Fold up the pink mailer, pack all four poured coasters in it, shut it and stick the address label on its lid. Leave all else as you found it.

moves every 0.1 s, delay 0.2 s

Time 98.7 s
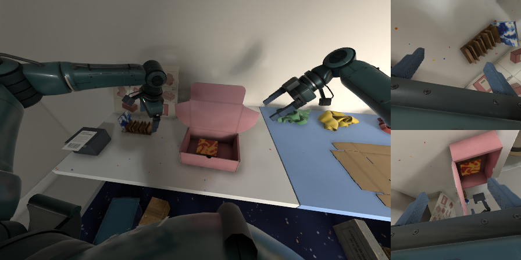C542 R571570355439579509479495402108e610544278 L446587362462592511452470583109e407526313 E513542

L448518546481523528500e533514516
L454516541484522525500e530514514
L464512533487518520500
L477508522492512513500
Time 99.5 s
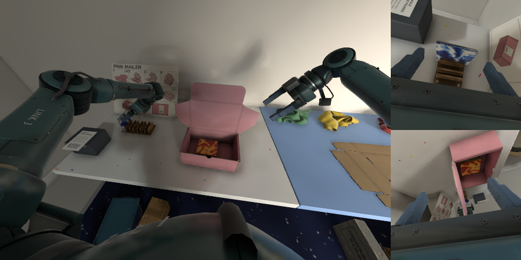C542 R571570355439579509479495402108e610544278 L412597389420559510513500599109e425536322 E513542

hold
L505512505500501499500
L508522509500502499500
L501524509
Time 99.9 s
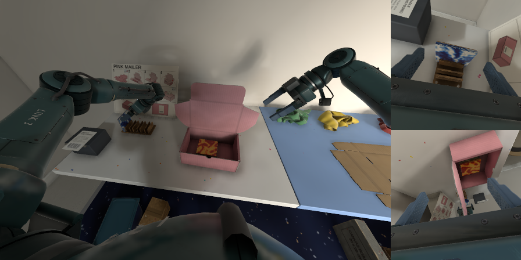C542 R571570355439579509479495402108e610544278 L411597390419558511513500599109e425536322 E513542

L490519506500501500500e501517500
L490511503e496511498
hold
hold
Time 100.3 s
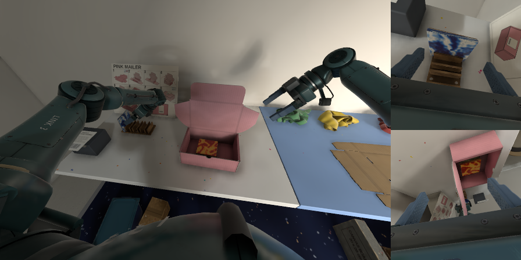C542 R571570355439579509479495402108e610544278 L411605393420559512515500599109e429542323 E513542

hold
L500501500500500500474
hold
L500500500
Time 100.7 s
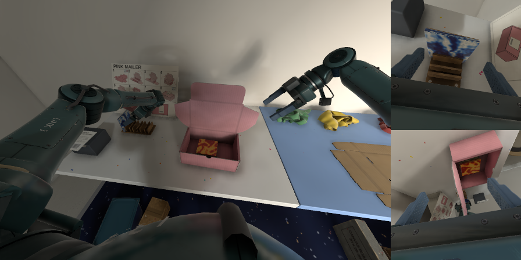C542 R571570355439579509479495402108e610544278 L410606393420559513516500599109e428544323 E513542

hold
hold
hold
hold
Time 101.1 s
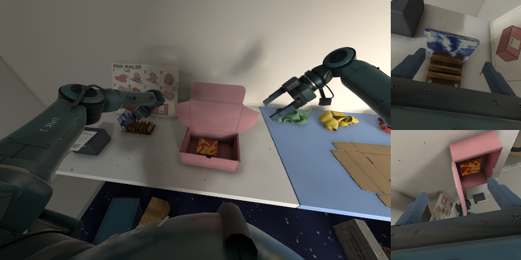C542 R571570355439579509479495402108e610544278 L410607393420559513516500599100e428544323 E513542

hold
L500499500
L500493500
L500485500
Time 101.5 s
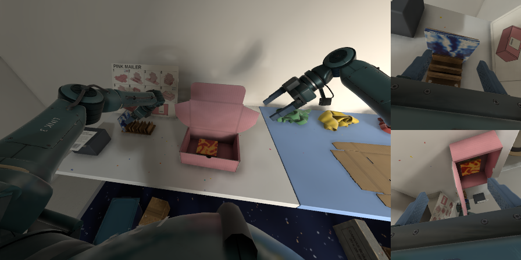C542 R571570355439579509479495402108e610544278 L410606393420559513516500599083e428544323 E513542

L500473500
L500463499
L504458496501498498500
L509461492503496496500
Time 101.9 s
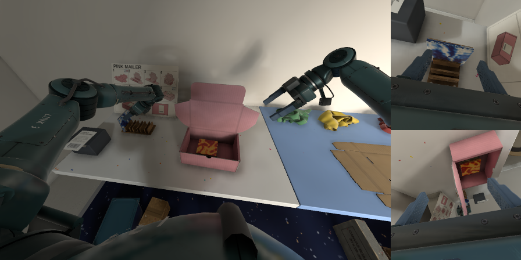C542 R571570355439579509479495402108e610544278 L410598393420559513516500599083e426540322 E513542

L517475485506493493500
L523490479508490489500
L526498476508489487500e489492496
L527499476508488487500e490492495
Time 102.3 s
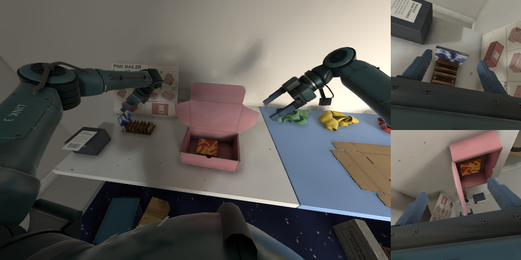C542 R571570355439579509479495402108e610544278 L416585388424565511508493599083e421531320 E513542

L527499476509488488500e489493494
L527499476509488487500
L528499476508489487500
L528499476508489487500
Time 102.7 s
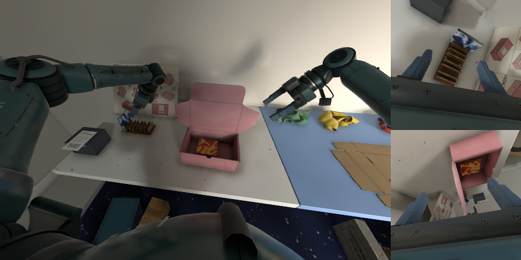C542 R571570355439579509479495402108e610544278 L427585378436576509489480597083e416528318 E513542

L527499477508488487500
L528499477509488487500
L529500478509489487500
L529501479508489487500
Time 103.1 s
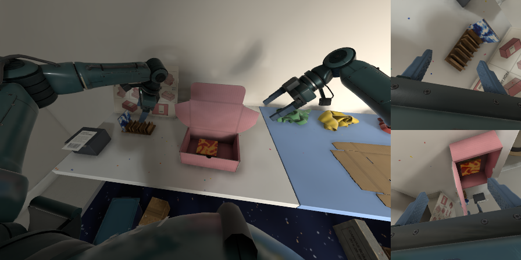C542 R571570355439579509479495402108e610544278 L439584368450586509468472591083e411528316 E513542

L530502480508489487500e495499497
L531502481508489487500
L532502482508488487500
L533504483508488486500
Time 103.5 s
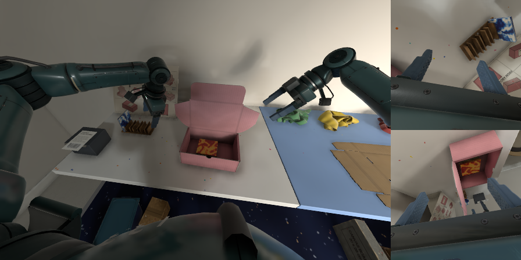C542 R571570355439579509479495402108e610544278 L453584360465592514449468580083e408528314 E513542

L534505485509489486500
L534506486509489487500
L536507487509489487500
L537508489508489487500e510503506
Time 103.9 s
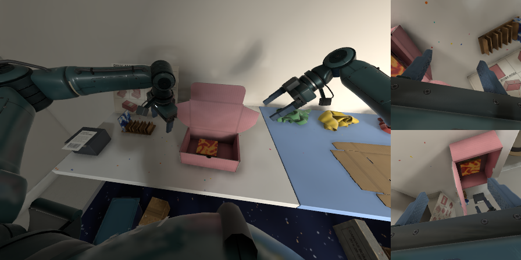C542 R571570355439579509479495402108e610544278 L467586353480595522430470565083e408530314 E513542

L538509489508489486500
L538509490509489486500
L539509490509489487500
L539509491508489487500
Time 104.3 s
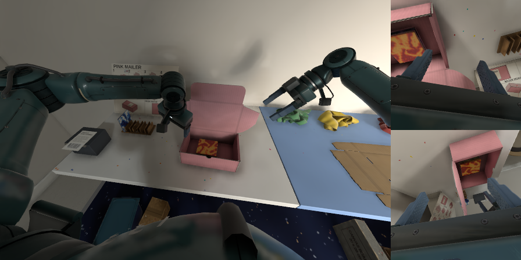C542 R571570355439579509479495402108e610544278 L483589348493595532416478549083e413532317 E513542

L539509491508489486500
L538510491509489486500e525510509
L537516494509489487500e528513509
Re500501500 L535524497508490488500e529519507
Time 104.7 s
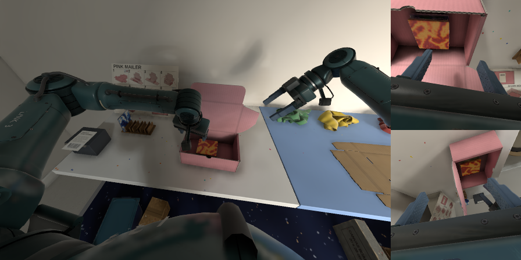C542 R571570355439579509479495402108e610544278 L499594344504590544406489531083e421537321 E513542

L524537505504493492500e521527503
L513542511502497496500e512526500
L505540510e506522499
L502530506e503516499
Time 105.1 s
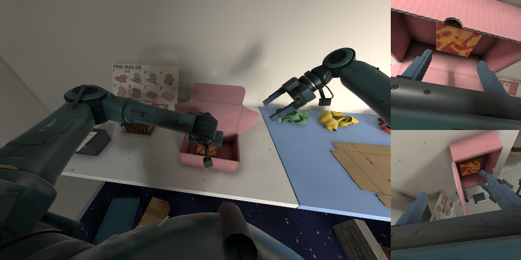C542 R571571355439579509479495402108e610545278 L511607345509584553402500518083e433545324 E513542

L500515502e500508499
Le499500500
L499503500
hold
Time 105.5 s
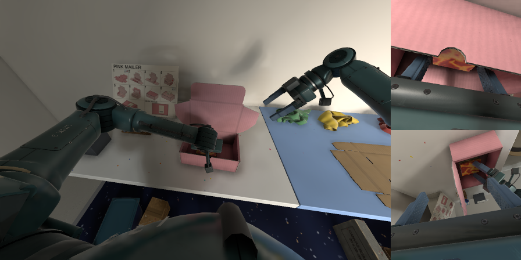C542 R571570355439579509479495402108e610544278 L512616347510584554402500519083e435551323 E513542

L499500500499500500526
L498488497
L495472493
L488457488499502502500
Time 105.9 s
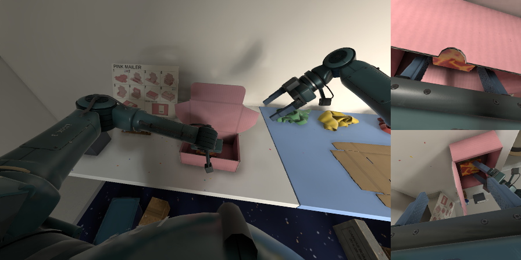C542 R571570355439579509479495402108e610544278 L512615346510584553402499519089e435551323 E513542

L478453486496505506500e480470498
Re500499501 L460462497492510512500e466468493
L443475509489514517500e455473486
L435483516486517520500e456479483
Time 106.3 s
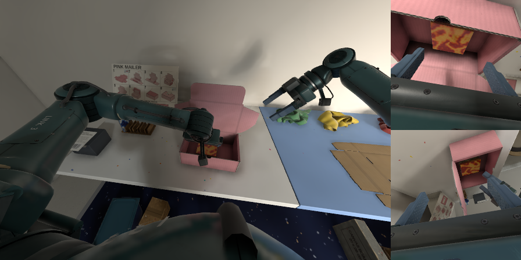C542 R571570355439579509479495402108e610544278 L506598342508587549403495524109e430543323 E513542

L433484518485517521500
L434484519485517521500
L434487520485518522500
L434491524484519523500
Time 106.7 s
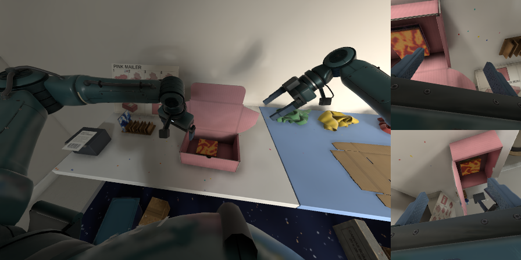C542 R571570355439579509479495402108e610544278 L479590348493595531416478549109e412533317 E513542

L434496528483520524500e494492495
L436502533482522526500
L440507537482523527500
L444513541481523528500
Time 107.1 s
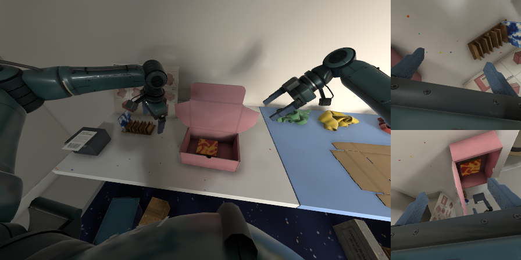C542 R571570355439579509479495402108e610544278 L451586359469594514443470576109e405529312 E513542

L446516543481523528500
L449518544481524528500e530509515
L452517543482523526500e531511514
L460513537486519522500
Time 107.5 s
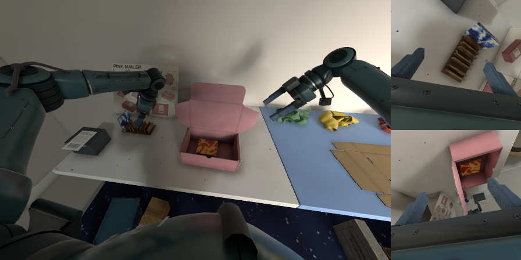C542 R571570355439579509479495402108e610544278 L427592375438578505484481597109e412531317 E513542

L470510528490515517500
L484505516495509510500
hold
L500500501
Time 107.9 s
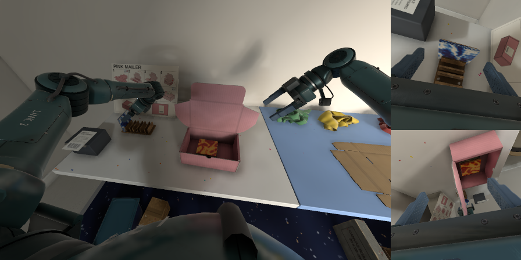C542 R571570355439579509479495402108e610544278 L412597389420560509512500599109e423536321 E513542

hold
L499502501500500500500
L494507501500499500500
L488514502
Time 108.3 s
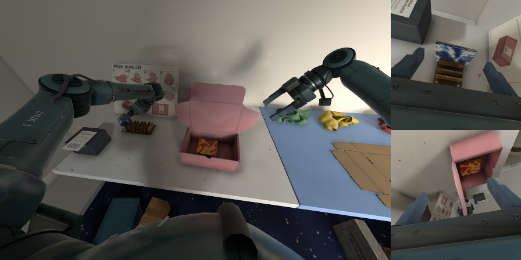C542 R571570355439579509479495402108e610544278 L411597390420559511513500599109e424537322 E513542

L481519502500498500500
L479520503
L481518503500499499500
L485513502
